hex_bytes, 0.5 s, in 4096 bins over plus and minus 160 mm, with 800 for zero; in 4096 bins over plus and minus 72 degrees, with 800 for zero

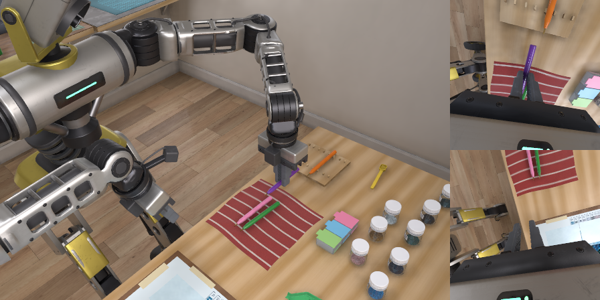R -170 604 556, 28 93 25, 67 0 -74, 18. L 81 678 713, 0 100 0, 69 0 -73, 10. Base. Camera 727, -6 63 78, 100 9 0

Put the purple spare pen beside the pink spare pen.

800800800800800800D4F3BF68D8CC7FB80B81CFFF800800800
